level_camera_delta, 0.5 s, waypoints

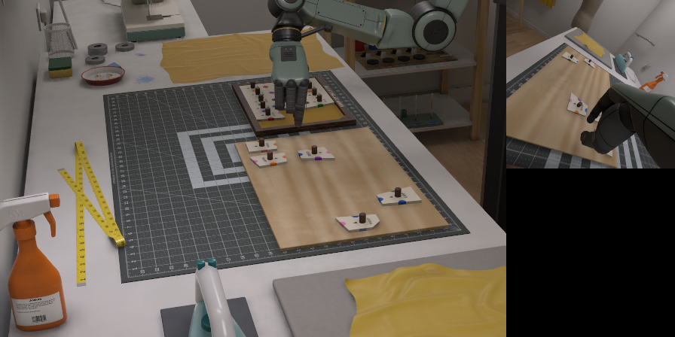R 67 720 1749, -1 100 0, -2 0 -100, 9, tips 20 36 148, 21 76 149, 8 52 88, -13 48 79. Base. Camera 795, -2 44 90, 100 5 0

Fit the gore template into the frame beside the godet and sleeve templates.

R528508434499466499503t500498500i500502501m500500501r500501500 B500500500
